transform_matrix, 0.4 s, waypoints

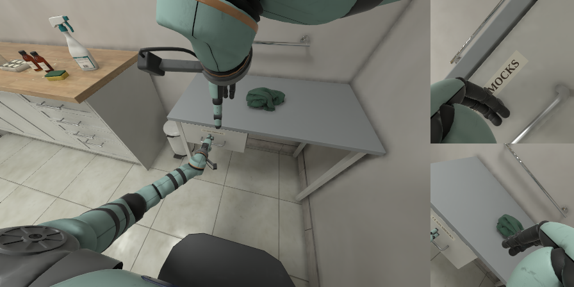R 399 72 526, 0 0 -100, 100 0 0, 81, tips 13 -10 103, 18 89 104, 3 90 105. L 625 188 83, 64 0 -77, -77 0 -64, 40, tips 13 -13 105, 18 -66 105, 4 -66 105. Base. Head 14 43. Camera 156 21 719, 59 18 -79, 24 -97 -4
right matrix: 0.000 1.000 -0.003 0.399 1.000 0.000 -0.002 0.072 -0.002 -0.003 -1.000 0.526; gripper: 0.081; thumb: 0.013 -0.010 0.103; index: 0.018 0.089 0.104; middle: 0.003 0.090 0.105
left matrix: 0.001 -0.766 0.643 0.625 -1.000 -0.001 0.001 0.188 0.000 -0.643 -0.766 0.083; gripper: 0.040; thumb: 0.013 -0.013 0.105; index: 0.018 -0.066 0.105; middle: 0.004 -0.066 0.105
base: 0.000 0.000 0.000
head: 0.248 0.749

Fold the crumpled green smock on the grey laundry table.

right matrix: 0.000 1.000 -0.005 0.399 1.000 0.000 -0.002 0.072 -0.002 -0.005 -1.000 0.525
left matrix: 0.003 -0.767 0.642 0.642 -1.000 -0.004 0.001 0.189 0.002 -0.642 -0.767 0.062; index: 0.018 -0.065 0.106
